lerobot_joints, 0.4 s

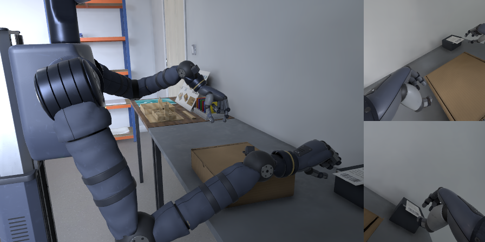R joints 14 9 -1 100 6 -27 3, 677 -246 115, 77 1 -64, 64 1 77, 15, tips 15 26 124, 16 68 126, 6 43 74, -10 40 66, -21 39 59. L joints 58 52 -52 117 62 -70 53, 529 142 171, -6 -33 -94, -98 17 0, 17, tips 15 -24 124, 15 -69 125, 6 -43 74, -10 -40 66, -22 -39 59. Torso joints 641. Base. Camera 136 -804 433, 25 94 -25, 96 -27 -4
{"right_j1.pos": 14.4, "right_j2.pos": 8.6, "right_j3.pos": -0.8, "right_j4.pos": 100.3, "right_j5.pos": 5.9, "right_j6.pos": -27.4, "right_j7.pos": 3.1, "right_grip.pos": 15, "right_thumb_x.pos": 15.1, "right_thumb_y.pos": 25.8, "right_thumb_z.pos": 124.1, "right_index_x.pos": 15.5, "right_index_y.pos": 67.8, "right_index_z.pos": 126.0, "right_middle_x.pos": 6.4, "right_middle_y.pos": 43.2, "right_middle_z.pos": 74.1, "right_ring_x.pos": -9.7, "right_ring_y.pos": 39.9, "right_ring_z.pos": 65.6, "right_little_x.pos": -21.4, "right_little_y.pos": 38.9, "right_little_z.pos": 59.2, "left_j1.pos": 57.7, "left_j2.pos": 51.7, "left_j3.pos": -52.2, "left_j4.pos": 116.5, "left_j5.pos": 61.9, "left_j6.pos": -69.9, "left_j7.pos": 53.1, "left_grip.pos": 18, "left_thumb_x.pos": 15.1, "left_thumb_y.pos": -24.1, "left_thumb_z.pos": 124.0, "left_index_x.pos": 15.1, "left_index_y.pos": -69.4, "left_index_z.pos": 125.2, "left_middle_x.pos": 6.2, "left_middle_y.pos": -43.3, "left_middle_z.pos": 74.1, "left_ring_x.pos": -9.8, "left_ring_y.pos": -40.2, "left_ring_z.pos": 66.4, "left_little_x.pos": -21.5, "left_little_y.pos": -39.0, "left_little_z.pos": 59.2, "t1.pos": 641.2, "forward.pos": 0.0, "left.pos": 0.0, "turn_left.pos": 0.0}

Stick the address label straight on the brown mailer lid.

{"right_j1.pos": 15.5, "right_j2.pos": 8.5, "right_j3.pos": -1.2, "right_j4.pos": 95.6, "right_j5.pos": 6.1, "right_j6.pos": -23.9, "right_j7.pos": 2.9, "right_grip.pos": 16, "right_thumb_x.pos": 15.3, "right_thumb_y.pos": 25.6, "right_thumb_z.pos": 123.9, "right_index_x.pos": 15.4, "right_index_y.pos": 67.5, "right_index_z.pos": 125.9, "right_middle_x.pos": 6.3, "right_middle_y.pos": 43.3, "right_middle_z.pos": 74.3, "right_ring_x.pos": -9.7, "right_ring_y.pos": 40.0, "right_ring_z.pos": 65.5, "right_little_x.pos": -21.2, "right_little_y.pos": 38.9, "right_little_z.pos": 59.1, "left_j1.pos": 57.7, "left_j2.pos": 51.7, "left_j3.pos": -52.2, "left_j4.pos": 116.6, "left_j5.pos": 61.9, "left_j6.pos": -69.9, "left_j7.pos": 53.2, "left_grip.pos": 18, "left_thumb_x.pos": 15.2, "left_thumb_y.pos": -23.8, "left_thumb_z.pos": 124.1, "left_index_x.pos": 14.5, "left_index_y.pos": -69.4, "left_index_z.pos": 125.2, "left_middle_x.pos": 6.2, "left_middle_y.pos": -43.2, "left_middle_z.pos": 74.1, "left_ring_x.pos": -9.8, "left_ring_y.pos": -40.2, "left_ring_z.pos": 66.6, "left_little_x.pos": -21.3, "left_little_y.pos": -39.0, "left_little_z.pos": 59.1, "t1.pos": 641.2, "forward.pos": 0.0, "left.pos": 0.0, "turn_left.pos": 0.0}
